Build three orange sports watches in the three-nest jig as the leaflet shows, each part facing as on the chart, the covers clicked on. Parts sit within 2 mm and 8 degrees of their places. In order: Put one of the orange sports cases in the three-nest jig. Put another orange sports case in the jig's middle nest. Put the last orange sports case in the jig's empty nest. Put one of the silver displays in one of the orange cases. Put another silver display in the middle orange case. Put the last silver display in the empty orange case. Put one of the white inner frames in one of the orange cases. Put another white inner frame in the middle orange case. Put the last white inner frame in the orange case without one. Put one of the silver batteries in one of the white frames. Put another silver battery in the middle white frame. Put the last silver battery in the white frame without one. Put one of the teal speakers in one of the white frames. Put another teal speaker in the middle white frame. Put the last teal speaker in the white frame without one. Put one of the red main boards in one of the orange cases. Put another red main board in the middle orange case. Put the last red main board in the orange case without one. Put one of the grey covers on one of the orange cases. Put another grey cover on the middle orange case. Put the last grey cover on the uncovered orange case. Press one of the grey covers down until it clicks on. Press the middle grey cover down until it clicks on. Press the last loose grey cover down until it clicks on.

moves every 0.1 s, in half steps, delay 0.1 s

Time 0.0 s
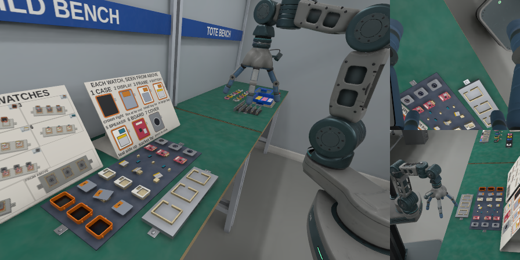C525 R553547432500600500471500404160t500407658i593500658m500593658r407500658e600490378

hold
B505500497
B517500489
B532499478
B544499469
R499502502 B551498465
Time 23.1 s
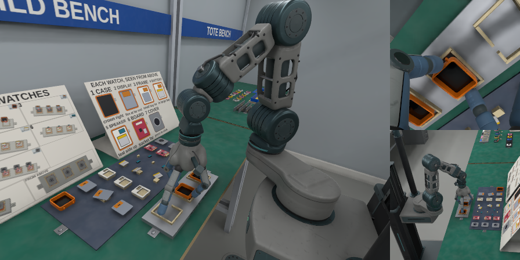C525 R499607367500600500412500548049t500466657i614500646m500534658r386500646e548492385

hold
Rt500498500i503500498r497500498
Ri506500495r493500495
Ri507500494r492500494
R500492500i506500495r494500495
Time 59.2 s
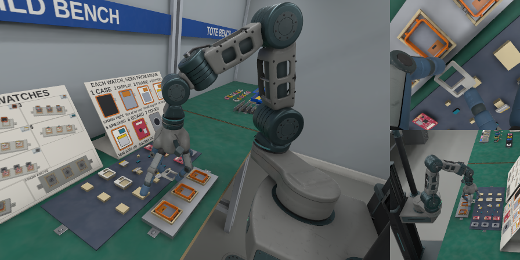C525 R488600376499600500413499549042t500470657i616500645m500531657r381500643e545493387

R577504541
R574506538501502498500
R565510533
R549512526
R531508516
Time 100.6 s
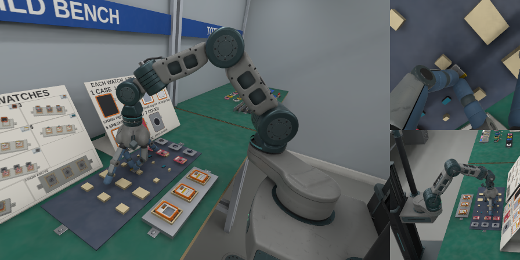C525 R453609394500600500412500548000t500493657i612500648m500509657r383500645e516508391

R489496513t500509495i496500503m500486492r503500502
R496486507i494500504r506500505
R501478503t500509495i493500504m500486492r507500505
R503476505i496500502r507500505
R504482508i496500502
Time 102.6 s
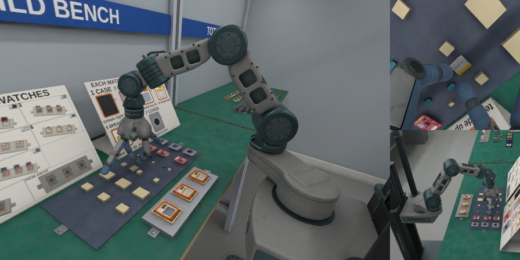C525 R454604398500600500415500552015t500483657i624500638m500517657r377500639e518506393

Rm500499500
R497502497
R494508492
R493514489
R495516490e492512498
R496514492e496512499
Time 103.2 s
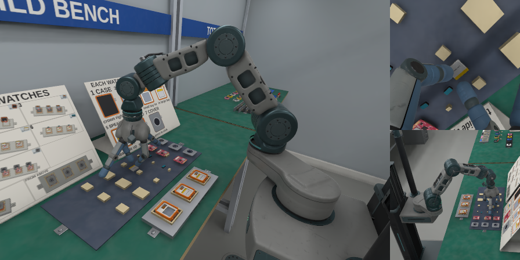C525 R453607396500600500415500552013t500484657i624500638m500516657r376500639e517508392

R499514497
R498512499
R500510500
R500506500
hold
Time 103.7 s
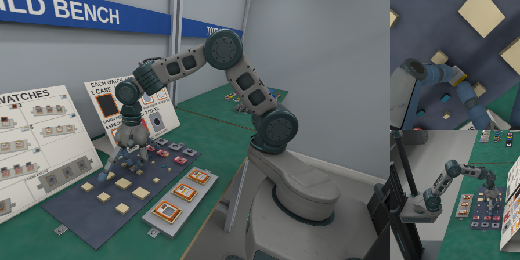C525 R452610395500600500415500552013t500484657i624500638m500516657r376500639e516509392

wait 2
Rt500504500m500495500
hold
Rt500504500m500495500
Rt500504500m500495500
Rt500501500m500495500
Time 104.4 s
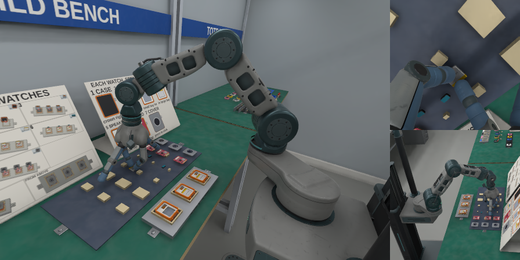C525 R452610395500600500415500552005t500488657i624500638m500511658r376500639e516509392

Rt500502499m500497498
Ri497500502m500496497r502500502
Rt500503498i496500504r503500503
R500498500i495500505r504500503
R500488500i493500505r503500503
R506472494i497500502r503500503
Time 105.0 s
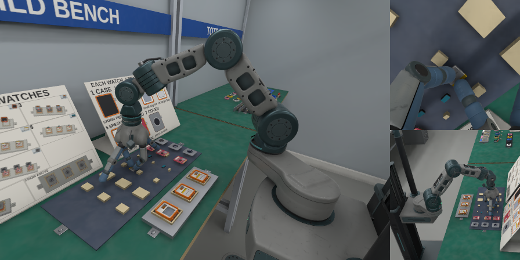C525 R452609395500600500415500552005t500488657i621500641m500511658r379500641e516509392

R514456483i498500502r504500503
R531456461i497500502r502500501
R553470437500498500500
R567484420i498500501r503500502
R572494416
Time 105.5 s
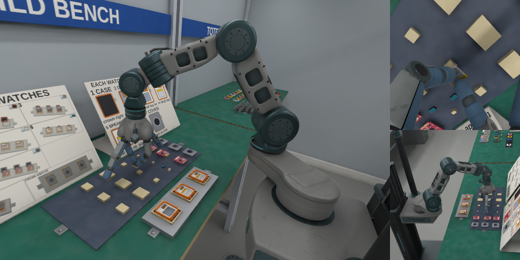C525 R461600385499600500414499552005t500488657i614500646m500511658r383500644e527501387

R571498413499498497500
R571500413
R571502413499498497500
R573504414
R566506422500498500500
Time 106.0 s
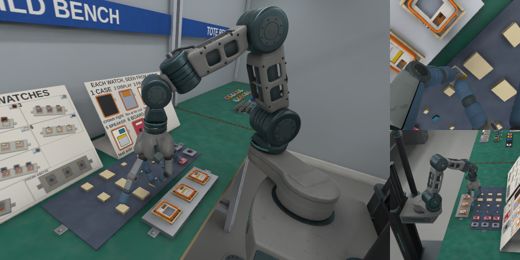C525 R478600365499600500414499551005t500488657i614500646m500511658r386500646e536496382

R554508435500496500500
R537508455
R521506473
R511504487
hold
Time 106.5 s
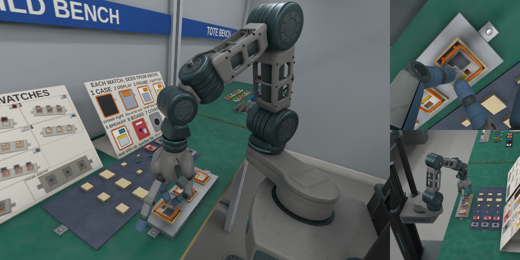C525 R490602350499600501413499549005t500488657i614500646m500511658r386500646e541494378

R502500501499500497500
hold
hold
R495504494
R493506489
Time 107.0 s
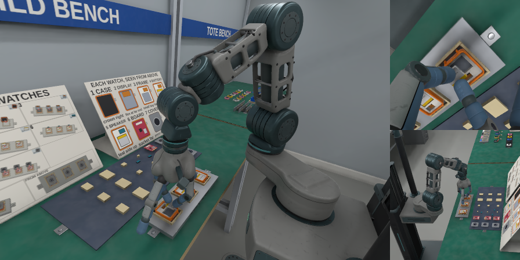C525 R491602349500600500413500549005t500488657i614500646m500511658r386500646e541494378

R492508487
R493510489
R495510494
R499510497
R500508500
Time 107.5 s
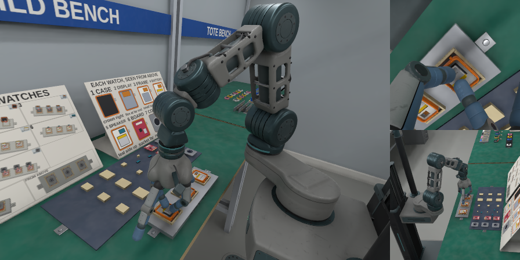C525 R489604347501600500413500549005t500488657i614500646m500511658r386500646e538495376

R500508500
hold
hold
hold
R500500500t500502499m500496498r499500500
R500498500t500501500i504500497m500499499r495500497
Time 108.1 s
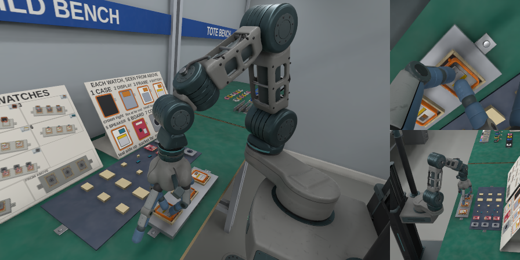C525 R489606347500600500413500549005t500488657i614500646m500511658r386500646e537496376

R500496500t500499500i508500494m500501500r492500493
R500492500i508500494m500502500r492500493
R499484504i506500495
R498476512i503500497r497500497
R492476539
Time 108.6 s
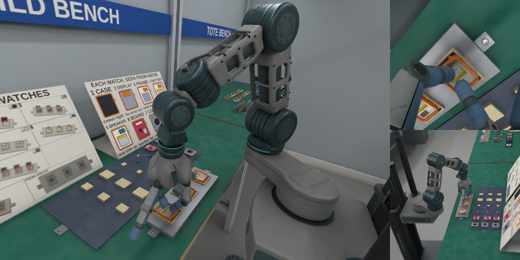C525 R489603347500600500413500549007t500487657i623500639m500513658r377500639e538495376

R488482565
R484490585
R483496593
R481498595
R481500595
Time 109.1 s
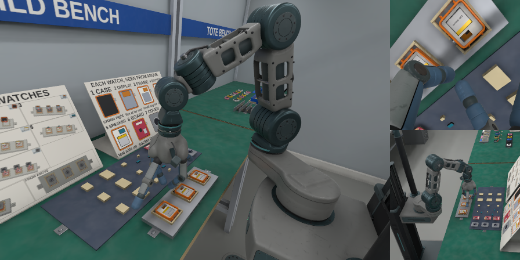C525 R485600369501600500413501549007t500487657i624500638m500513658r376500638e542494385

R481500595e503508530
R483502595e501512532
R483504595
R482508591
R484514579
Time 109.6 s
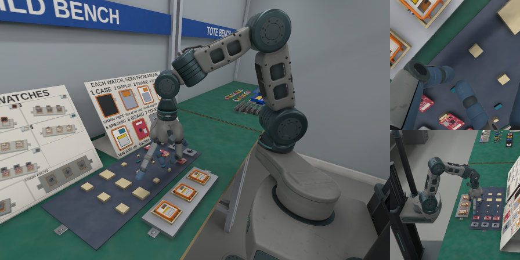C525 R481600392501600500413501549007t500487657i624500638m500513658r376500638e542496392

R488518565501500503500
R491516543
R495510522
R498504508
hold
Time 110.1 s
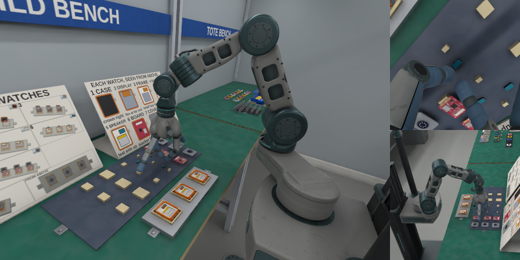C525 R478604404500600500413500549007t500487657i624500638m500513658r376500638e538499397

hold
hold
R497506495
R495512490
R493516487
R495516490
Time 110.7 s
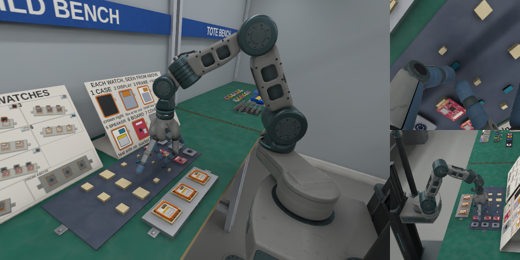C525 R477606403500600500413500549007t500487657i624500638m500513658r376500638e537499396

R497514495
R499512497
R501510498
R500508500
R494506505500508500500
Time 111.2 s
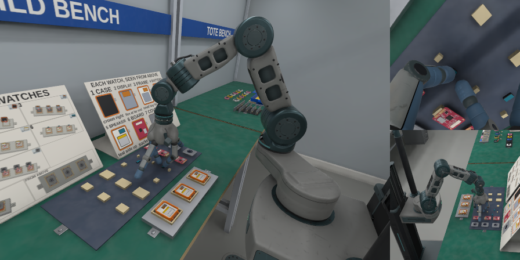C525 R477609402500600500413500549007t500487657i624500638m500513658r376500638e535501396

R491502510500518500500
R491500510500522500500
R491500508500522500500
R494500506500522500500
R496498507500520500500
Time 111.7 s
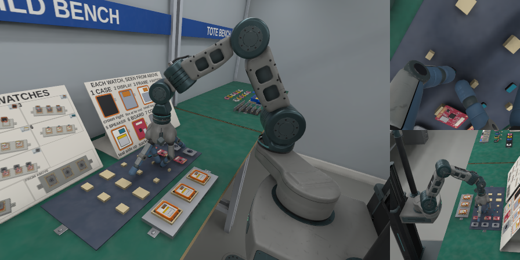C525 R475610404500600500422500563007t500487657i624500638m500513658r376500638e532501397

R499488504500512500500
R499478502
R506474502
R512478502
R516488501
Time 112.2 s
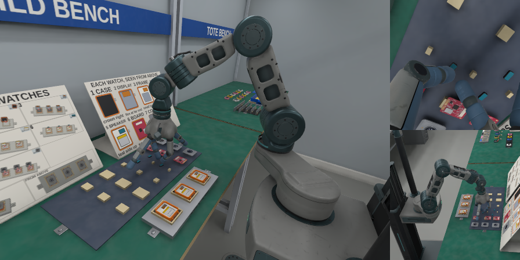C525 R476605405500600500427500568007t500487657i624500638m500513658r376500638e535500397

R515496500
R510500501
hold
hold
hold
R496486501
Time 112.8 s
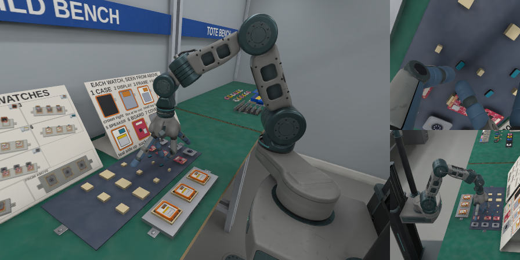C525 R478604405500600500427500568007t500487657i624500638m500513658r376500638e537499397

R489476501
R470478503500496500500
R450488505500488500500
R439498506500482500500
R439506506500480500500
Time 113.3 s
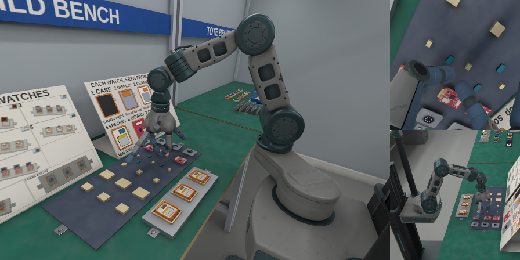C525 R472600406500600500424500565007t500487657i624500638m500513658r376500638e534500397

R441514507500478500500
R446518506502478501500e453530502
R461516505502482501500e468526502
R479510502501488503500
R491506501499494502500
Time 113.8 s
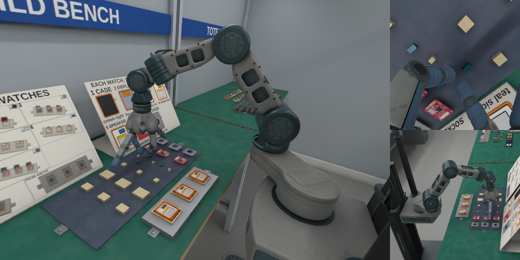C525 R458603407501600500413500550007t500487657i624500638m500513658r376500638e521507397

hold
hold
hold
R498504493
R495510488
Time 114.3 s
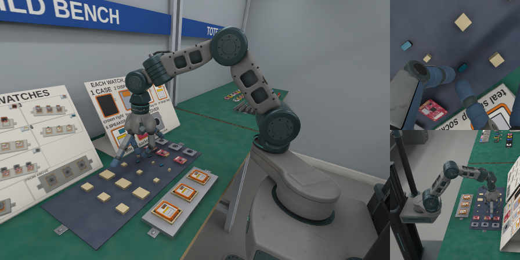C525 R456604407500600500412500548007t500487657i624500638m500513658r376500638e521507398

R493516487500498500500
R495516490
R497514495
R499512497
R498510499
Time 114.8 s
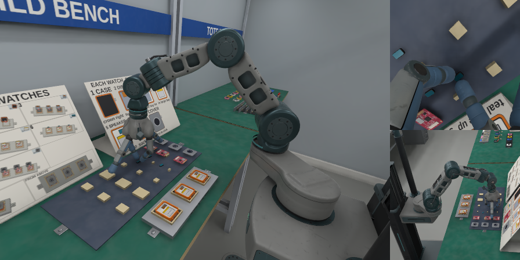C525 R455608405500600500412500547007t500487657i624500638m500513658r376500638e518509397

R500510500500502500500
R506506495500510500500
R511502493500518500500
R511500491500522500500
R509500492500522500500
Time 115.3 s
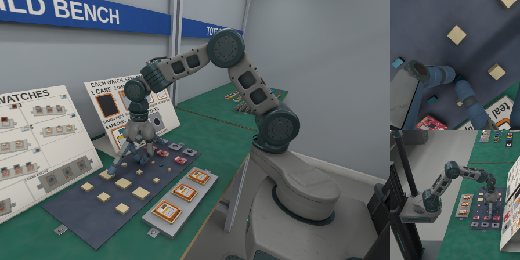C525 R456610404500600500416500555007t500487657i624500638m500513658r376500638e518509396

R506500494500522500500
R506500494500522500500
R505500491500524500500
R505500491500524500500
R505500491500522500500
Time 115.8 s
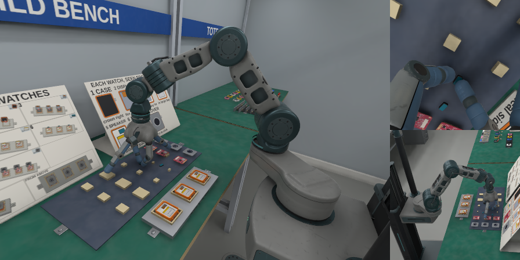C525 R458610402500600500431500573007t500487657i624500638m500513657r376500638e520507395

R505500491500522500500
R505500491500522500500
R505500491500522500500
R502500492500524500500
R502500492500524500500
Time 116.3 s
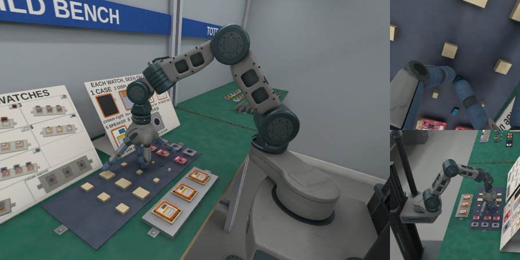C525 R459610400500600500446500584007t500487657i624500638m500513657r376500638e520506394

R503500490500522500500
R503498490500520500500
R502488494500512500500
R500478500
R504474508
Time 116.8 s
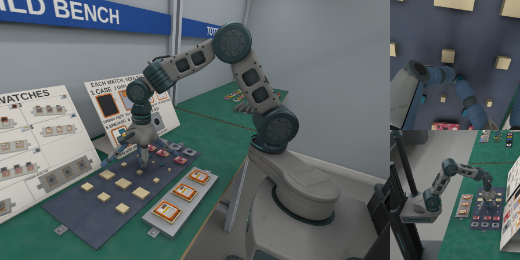C525 R460608398500600501461499592007t500487657i624500638m500513657r376500638e521505393

R505478512
R508488513
R507496513
R503498509
hold
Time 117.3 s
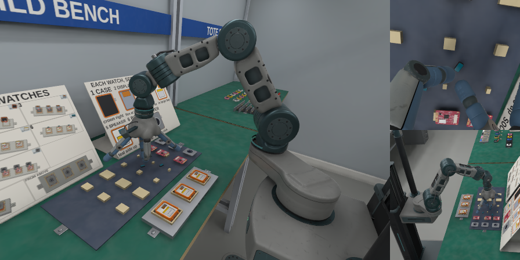C525 R461604401500600501460499592007t500487657i624500638m500513657r376500638e524503394

R500500500
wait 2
R503490505
R503480516
R508486536500498500500
R513500552498496499500
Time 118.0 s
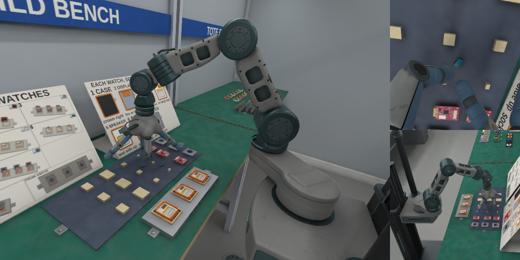C525 R462602403500600501460499592007t500487657i624500638m500513657r376500638e525503396

R514510561498494499500
R515512559500490500500e508510528
R510510541502492501500e508514521
R505504523502494501500e505510512
R501502509e503502503
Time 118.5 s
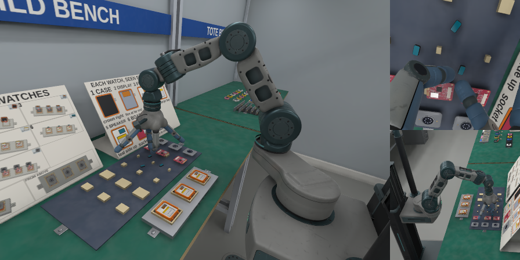C525 R465604416500600500454500589007t500487657i624500638m500513657r376500638e527505402

Re498498499
hold
hold
hold
R495504496
R489510495
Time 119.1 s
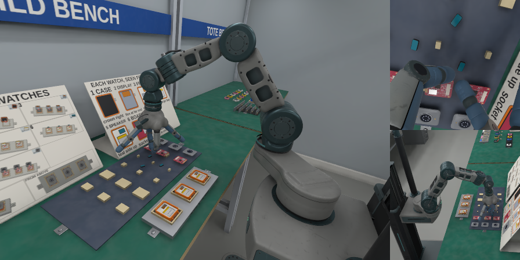C525 R465604417500600501453499588007t500487657i624500638m500513657r376500638e527505401

R487516494
R491516495
R495514496
R498514499
R500512500
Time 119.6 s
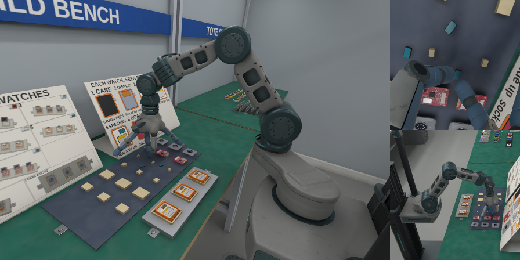C525 R463608416500600501454499589007t500487657i624500638m500513657r376500638e524506401

R501508498
R505504491500508500500
R507502483500518500500
R505500483500522500500
R502500488500522500500
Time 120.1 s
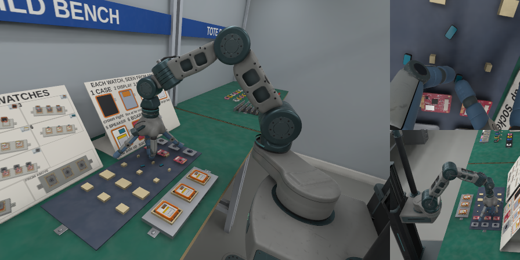C525 R463610414500600501459499591007t500487657i624500638m500513657r376500638e524506401

R501500490498522499500
R500498492498520499500
R501496496500512500500
R501496498
R500494500500492500500
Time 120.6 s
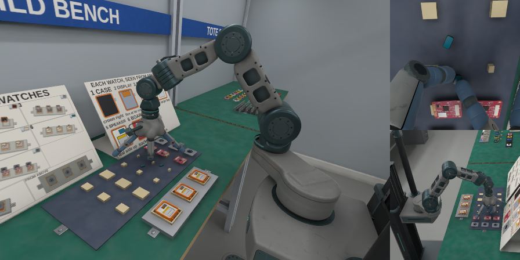C525 R464609411500600500476500597007t500487657i624500638m500513657r376500638e524505399

R500494500500480500500
R500492500500470500500
R500492500500464500500
R499494502500462500500
R499494502500462500500
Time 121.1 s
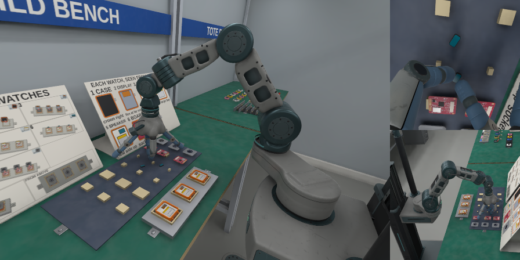C525 R464608411500600500457500590007t500487657i624500638m500513657r376500638e525505399

R500494500500462500500
R500494500500462500500
R499494502500462500500
R499494504500462500500
R499494504500462500500
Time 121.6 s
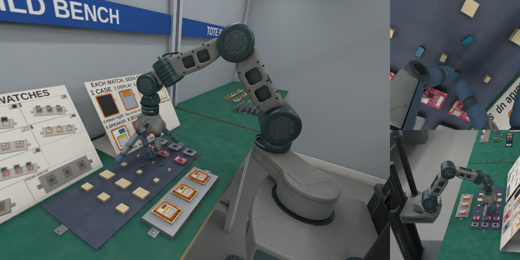C525 R464606412500600500428500570007t500487657i624500638m500513657r376500638e525505400

R499496504500462500500
R499496504501462498500
R501496504501462498500
R499496504500462500500
R498498506500464500500e505510506
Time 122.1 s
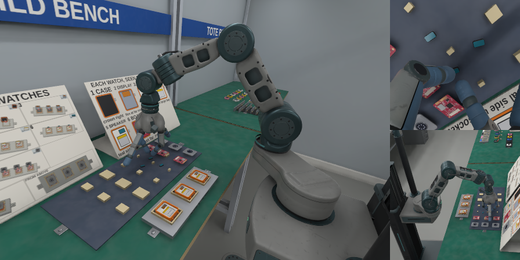C525 R464605413500600500408500540007t500487657i624500638m500513657r376500638e525505400

R498498506500464500500
R500498508500462500500
R498498506500462500500
R498500506500462500500
R498500506500462500500
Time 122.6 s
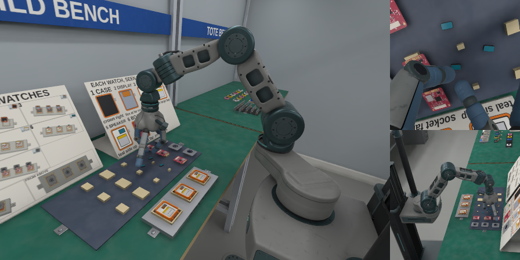C525 R463604414500600500400500506007t500487657i624500638m500513657r376500638e526506401

R500500508500464500500
R498500508500470500500
R498500506500480500500
R499500502502490501500
hold
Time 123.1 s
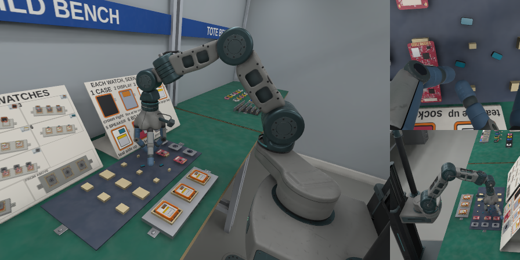C525 R463604416500600500403500476007t500487657i624500638m500513657r376500638e526507402

hold
hold
R503500499
R505500497500510500500
R505500497500520500500
R505500497500530500500
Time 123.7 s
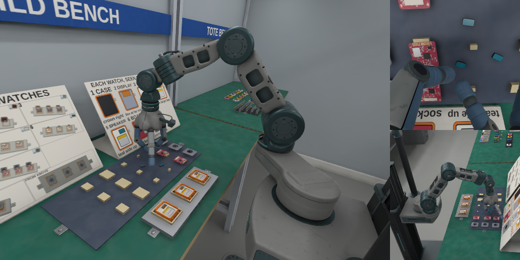C525 R463604416500600501402500481007t500487657i624500638m500513657r376500638e526506401

R505500497498536499500
R505498497498538499500
R504498499500538500500
R504500499500540500500
R504500499500540500500
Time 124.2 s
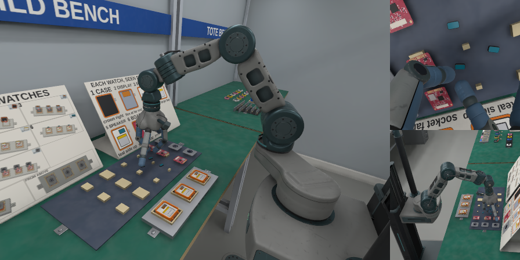C525 R464604415500600500400500510007t500487657i624500638m500513657r376500638e527506401

R504500499500540500500
R505500497500538500500
R505500497500538500500
R503498497500538500500
R503498497500530500500
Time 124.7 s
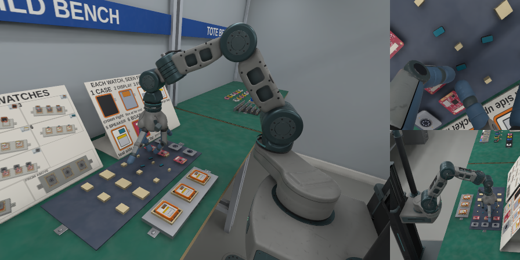C525 R466604415500600500411500545007t500487657i624500638m500513657r376500638e527504401

R504500499500520500500
R504500501500512500500
R502500501
hold
hold
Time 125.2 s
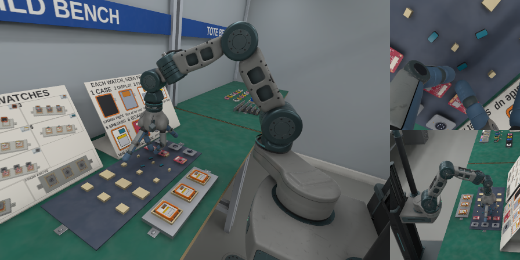C525 R466604415500600500420500560007t500487657i624500638m500513657r376500638e528504400

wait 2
R500500500500508500500
R498500499500518500500
R498500499500526500500
R500500500500532500500
R502500501500534500500e506504502
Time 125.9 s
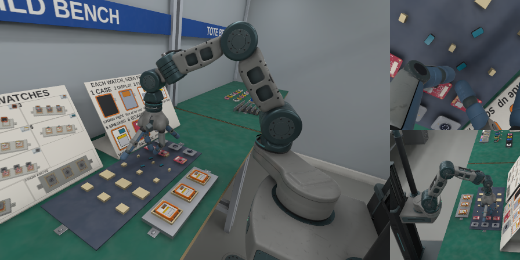C525 R466604414500600500429500571007t500487657i624500638m500513657r376500638e527504400

R500500500500534500500
R500500500500536500500
R498500499499536502500
R500500500499534502500
R500500500500532500500
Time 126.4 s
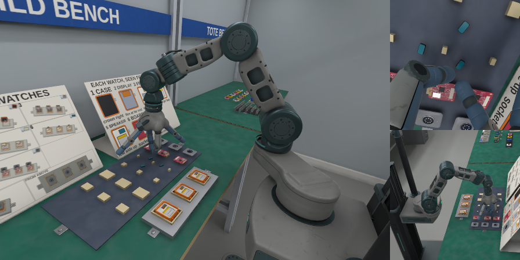C525 R466604414500600500453500588007t500487657i624500638m500513657r376500638e528504400

R500500500500528500500
R500500500500520500500
R500498500500510500500
hold
hold
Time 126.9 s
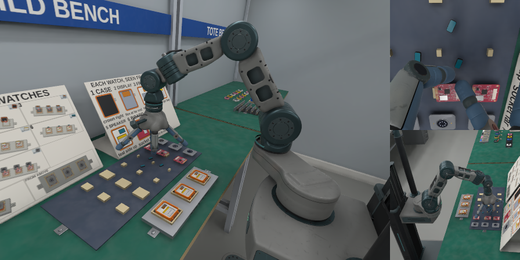C525 R466604414500600500474500596007t500487657i624500638m500513657r376500638e528504400

hold
hold
R500500500500498500500
R502500501500490500500
R502500501500482500500
R500500500500474500500
